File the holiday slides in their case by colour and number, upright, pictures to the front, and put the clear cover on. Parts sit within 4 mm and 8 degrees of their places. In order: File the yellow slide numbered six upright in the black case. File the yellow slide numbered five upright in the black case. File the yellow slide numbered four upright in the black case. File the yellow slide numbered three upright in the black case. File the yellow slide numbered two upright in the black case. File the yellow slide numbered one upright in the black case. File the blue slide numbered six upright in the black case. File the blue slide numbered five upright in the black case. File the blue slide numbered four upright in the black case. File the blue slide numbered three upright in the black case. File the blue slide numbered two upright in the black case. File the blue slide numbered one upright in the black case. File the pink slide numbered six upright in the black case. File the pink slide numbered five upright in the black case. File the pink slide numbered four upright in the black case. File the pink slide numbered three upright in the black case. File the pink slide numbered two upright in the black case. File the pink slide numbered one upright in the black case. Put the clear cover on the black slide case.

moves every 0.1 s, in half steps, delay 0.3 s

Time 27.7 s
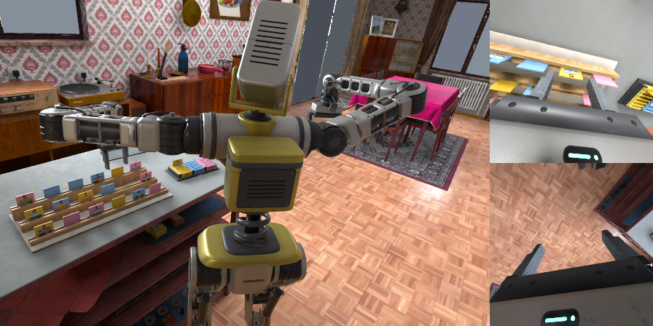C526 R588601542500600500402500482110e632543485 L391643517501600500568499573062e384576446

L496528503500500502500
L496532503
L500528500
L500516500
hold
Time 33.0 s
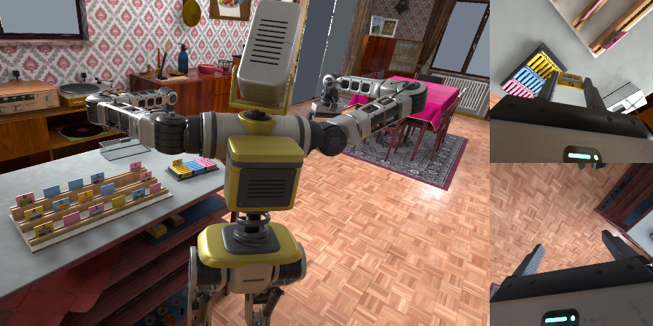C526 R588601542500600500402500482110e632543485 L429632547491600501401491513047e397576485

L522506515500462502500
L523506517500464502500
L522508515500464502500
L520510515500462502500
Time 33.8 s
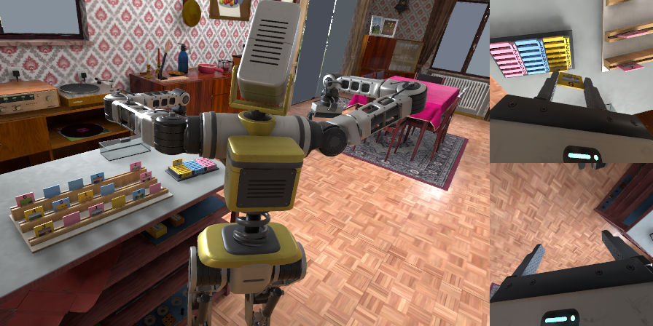C526 R588601542500600500402500482110e632543485 L438635554490599495410488458047e406577495

L516546512500484500500
L507544507
L502536502
L500528500e505508503
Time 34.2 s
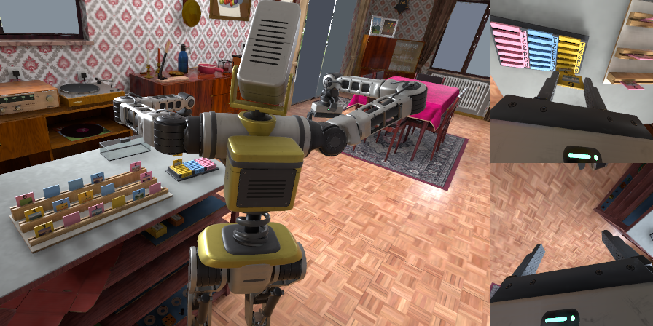C526 R588601542500600500402500482110e632543485 L443641557490599492424488437047e412580500

L500522500e502502502
L500512500
L500504500500500500500
hold
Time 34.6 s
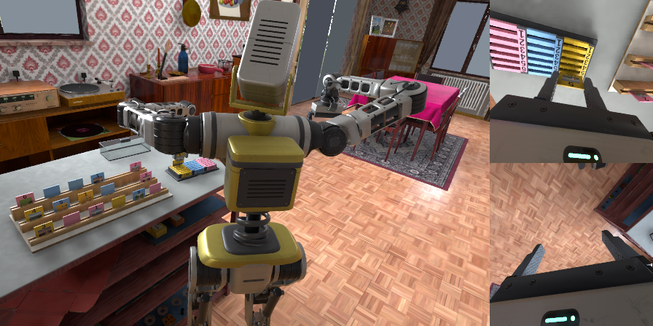C526 R588601542500600500402500482110e632543485 L444649558491599492426488434047e414584501

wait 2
L502502498
L504504497
L502506498
L502508500
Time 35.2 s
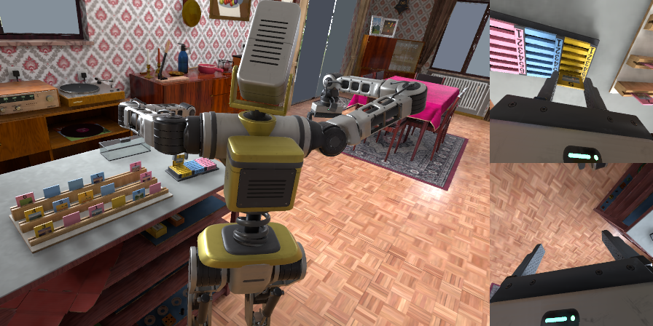C526 R588601542500600500402500482110e632543485 L444650558491599492426488434047e414584501

L502508502
L503510504
L500510502
L500510500502500498500
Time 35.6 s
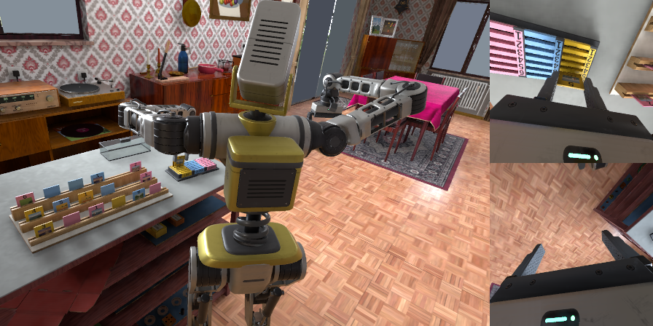C526 R588601542500600500402500482110e632543485 L445652558491599492426488434047e414585501

L500510500505500495500
L500512498507500493500
L500510498507500491500
L500510500507500491500
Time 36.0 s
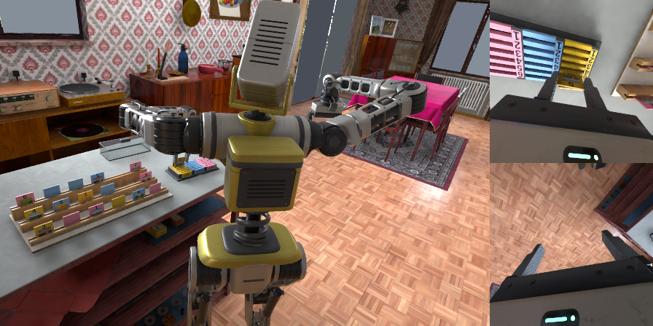C526 R587601542500600500402500482110e632543485 L445653558491599492426487434047e414586501

L500510500507500493500
L500510500505500493500
L500506500503500495500
L500502500
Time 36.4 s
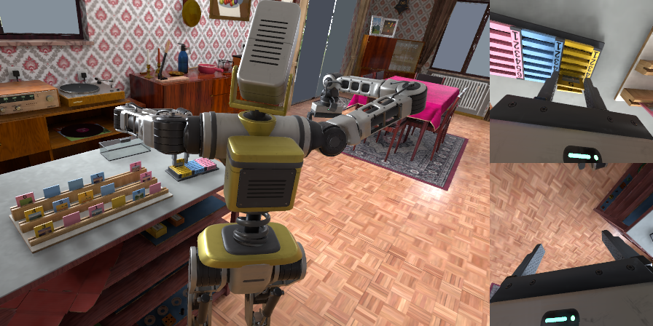C526 R587601542500600500402500482110e632543485 L444656558497600497425495434047e411587498

hold
hold
L500502500500500500510
L500502500500500500506
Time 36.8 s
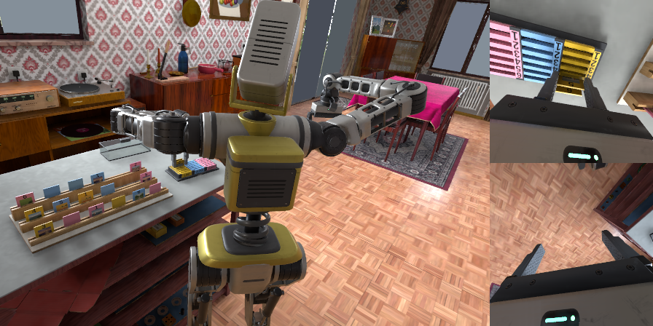C526 R588601542500600500402500482110e632543485 L444657557500600500425500434047e409588496

hold
hold
L500492500
L500476500
L495456497
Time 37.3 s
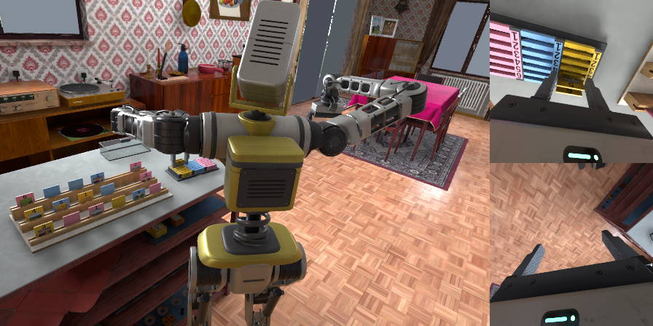C526 R588601542500600500402500482110e632543485 L444657557500600500425500434053e409588496

L490440489
L478436471
L456442446
L441458426500498500500e439470428
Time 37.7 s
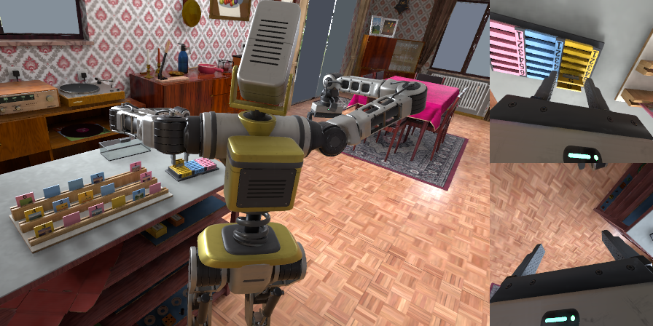C526 R588601542500600500402500482110e632543485 L444653557500600500425500434053e408586496

L433476415
L431488413498496498509
L429496413
L431500413500498500500
